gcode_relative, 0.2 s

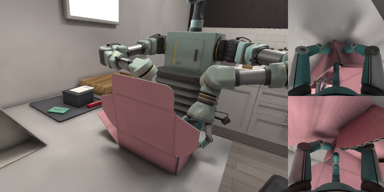R 562 8 41, 43 5 -90, -12 99 0, 23, tips 0 -20 132, 17 10 132, -17 10 133. L 467 215 31, 33 -8 -94, 42 90 7, 35, tips 0 26 132, 19 -11 131, -25 -14 131. Base. Camera 978 379 381, -76 -56 -34, -61 79 5

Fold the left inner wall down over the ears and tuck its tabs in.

T1 G91 G1 X-8.7 Y18.2 Z28.9 A2.3 B1.8 C0.8 S20.2
T1 M100 (thumb) 0.0 2.6 0.1
T1 M100 (index) -1.5 -0.5 0.5
T1 M100 (middle) 1.3 -0.1 0.0
T2 G91 G1 X0.0 Y0.0 Z0.0 A0.0 B0.0 C0.0 S20.8
